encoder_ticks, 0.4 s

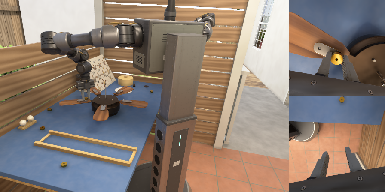R joints 114 52 -120 125 -73 6 97, 426 -350 1067, 0 0 -100, 90 -45 0, 40. L joints 74 65 -106 119 -66 -20 147, 360 411 887, 0 0 -100, 13 -99 0, 26. Torso joints 839. Base. Camera -896 661 1436, 80 -45 -39, -47 -88 6
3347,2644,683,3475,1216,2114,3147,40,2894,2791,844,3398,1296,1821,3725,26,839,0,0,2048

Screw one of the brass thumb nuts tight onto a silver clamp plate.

3346,2643,683,3475,1216,2114,3147,40,2909,2791,819,3398,1311,1822,3053,16,840,0,0,2048
